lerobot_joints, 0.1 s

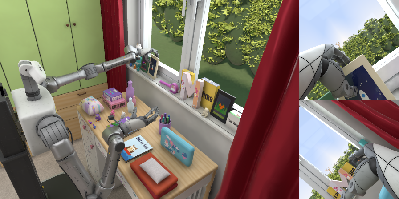R joints 9 30 35 143 -144 56 -85, 526 -329 177, 80 58 14, 56 -81 18, 104, tips 9 -10 133, 25 112 135, 7 113 135, -11 113 131. L joints 81 33 -42 44 40 -35 25, 999 245 159, 61 -8 -79, -78 10 -62, 56, tips 13 -15 134, 25 -87 135, 6 -87 135, -11 -88 131. Torso joints 564. Camera -7 -1109 838, 49 68 -54, 82 -57 3
{"right_j1.pos": 8.8, "right_j2.pos": 29.9, "right_j3.pos": 34.8, "right_j4.pos": 142.6, "right_j5.pos": -143.9, "right_j6.pos": 56.0, "right_j7.pos": -85.2, "right_grip.pos": 100, "right_thumb_x.pos": 8.8, "right_thumb_y.pos": -9.9, "right_thumb_z.pos": 133.1, "right_index_x.pos": 24.9, "right_index_y.pos": 112.2, "right_index_z.pos": 134.9, "right_middle_x.pos": 6.5, "right_middle_y.pos": 112.7, "right_middle_z.pos": 135.4, "right_ring_x.pos": -11.4, "right_ring_y.pos": 113.1, "right_ring_z.pos": 131.4, "left_j1.pos": 80.7, "left_j2.pos": 32.8, "left_j3.pos": -41.9, "left_j4.pos": 44.4, "left_j5.pos": 39.9, "left_j6.pos": -34.8, "left_j7.pos": 25.5, "left_grip.pos": 54, "left_thumb_x.pos": 12.8, "left_thumb_y.pos": -15.0, "left_thumb_z.pos": 133.9, "left_index_x.pos": 24.8, "left_index_y.pos": -86.8, "left_index_z.pos": 135.4, "left_middle_x.pos": 6.4, "left_middle_y.pos": -86.7, "left_middle_z.pos": 135.1, "left_ring_x.pos": -11.2, "left_ring_y.pos": -87.7, "left_ring_z.pos": 131.3, "t1.pos": 564.0}

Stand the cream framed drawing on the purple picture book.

{"right_j1.pos": 8.8, "right_j2.pos": 29.9, "right_j3.pos": 34.8, "right_j4.pos": 142.6, "right_j5.pos": -143.9, "right_j6.pos": 55.9, "right_j7.pos": -85.2, "right_grip.pos": 100, "right_thumb_x.pos": 8.8, "right_thumb_y.pos": -9.9, "right_thumb_z.pos": 133.1, "right_index_x.pos": 24.9, "right_index_y.pos": 112.2, "right_index_z.pos": 134.9, "right_middle_x.pos": 6.5, "right_middle_y.pos": 112.7, "right_middle_z.pos": 135.4, "right_ring_x.pos": -11.4, "right_ring_y.pos": 113.0, "right_ring_z.pos": 131.4, "left_j1.pos": 79.8, "left_j2.pos": 32.7, "left_j3.pos": -41.7, "left_j4.pos": 45.0, "left_j5.pos": 38.7, "left_j6.pos": -34.4, "left_j7.pos": 26.3, "left_grip.pos": 54, "left_thumb_x.pos": 12.8, "left_thumb_y.pos": -14.2, "left_thumb_z.pos": 133.9, "left_index_x.pos": 24.7, "left_index_y.pos": -87.3, "left_index_z.pos": 135.4, "left_middle_x.pos": 6.4, "left_middle_y.pos": -86.6, "left_middle_z.pos": 135.8, "left_ring_x.pos": -11.3, "left_ring_y.pos": -87.1, "left_ring_z.pos": 131.3, "t1.pos": 564.0}
